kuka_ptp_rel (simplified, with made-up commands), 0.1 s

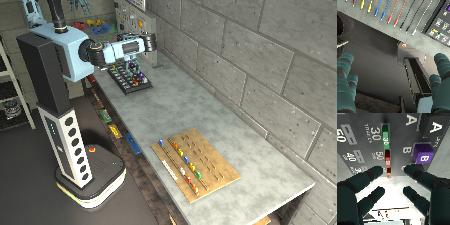R joints 95 33 -108 110 91 -101 103, 383 -175 952, -14 -42 -89, 90 -43 6, 29, tips 18 -23 131, 19 22 131, -19 22 131, -19 -22 131. L joints 153 53 -122 98 -52 107 -49, 402 273 1261, 0 0 -100, 0 -100 0, 112, tips 19 66 131, 19 -66 131, -19 -66 131, -19 66 131. Torso joints 732. Base. Camera -718 -1222 1828, 64 44 -63, 58 -82 1

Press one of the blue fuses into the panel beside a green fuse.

R: PTP_REL {A1 0.58, A2 4.82, A3 -0.78, A4 2.64, A5 -1.64, A6 -0.14, A7 -2.10}
R: GRIP(28.3)
